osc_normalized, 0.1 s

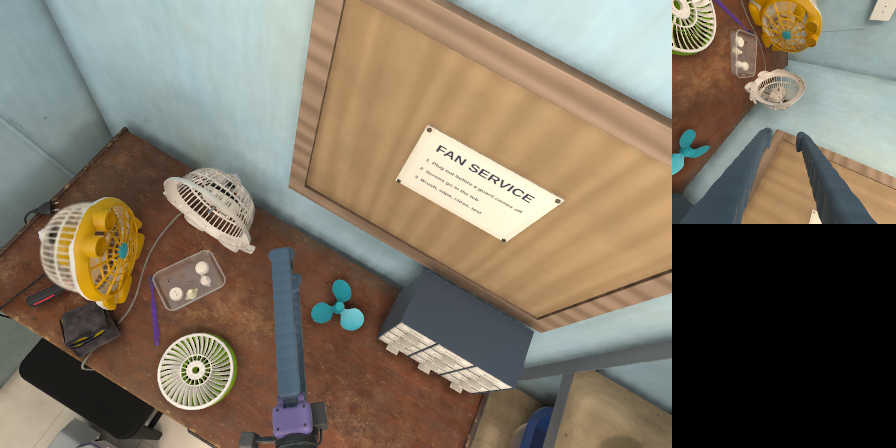R 839 -199 1044, 80 53 -29, 12 34 93, 64. Camera 586 -291 1886, 43 6 -90, 48 -86 16

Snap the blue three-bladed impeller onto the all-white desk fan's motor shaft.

[0.030, -0.110, -0.100, -0.187, -0.076, 0.074, 0.47]
